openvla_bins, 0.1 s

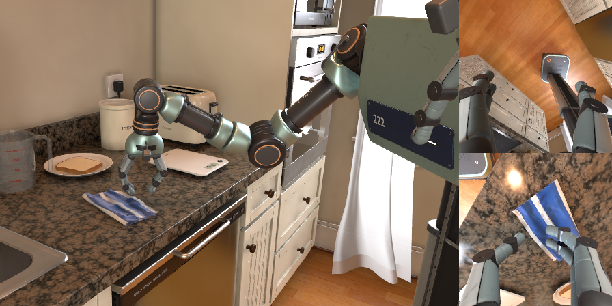R -219 85 1077, -14 92 36, -95 -2 -31, 33, tips 0 -26 145, 12 25 146, -12 25 147. L 224 0 390, -5 95 32, -28 -32 91, 126, tips 0 75 145, 12 -74 147, -12 -74 147. Camera 1404, 5 -95 -32

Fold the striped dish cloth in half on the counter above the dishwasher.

122 126 133 123 157 138 68 128 128 128 128 128 128 128 128 128 128 128 128 128 128 128 255 128 128 128 128 128 128 128 128 128
